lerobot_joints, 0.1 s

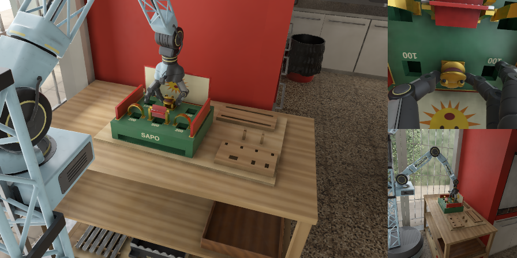R joints 15 42 2 103 0 31 -99, 724 -152 128, 7 1 -100, 7 100 1, 43, tips 0 -35 176, 30 94 176, 0 32 178, -30 94 176. Torso joints 576. Camera -403 -508 777, 81 18 -56, 24 -97 4
{"j1.pos": 14.9, "j2.pos": 41.9, "j3.pos": 2.0, "j4.pos": 103.4, "j5.pos": -0.2, "j6.pos": 31.1, "j7.pos": -99.3, "grip.pos": 28, "thumb_x.pos": 0.0, "thumb_y.pos": -34.6, "thumb_z.pos": 175.8, "index_x.pos": 30.3, "index_y.pos": 94.3, "index_z.pos": 176.4, "middle_x.pos": 0.0, "middle_y.pos": 32.1, "middle_z.pos": 177.8, "ring_x.pos": -30.3, "ring_y.pos": 94.3, "ring_z.pos": 176.5, "t1.pos": 575.7}

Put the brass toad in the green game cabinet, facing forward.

{"j1.pos": 14.9, "j2.pos": 41.8, "j3.pos": 2.1, "j4.pos": 103.3, "j5.pos": -0.2, "j6.pos": 31.2, "j7.pos": -99.3, "grip.pos": 20, "thumb_x.pos": 0.0, "thumb_y.pos": -35.6, "thumb_z.pos": 175.8, "index_x.pos": 30.3, "index_y.pos": 95.0, "index_z.pos": 176.5, "middle_x.pos": 0.0, "middle_y.pos": 33.1, "middle_z.pos": 177.8, "ring_x.pos": -30.3, "ring_y.pos": 94.2, "ring_z.pos": 176.5, "t1.pos": 575.8}
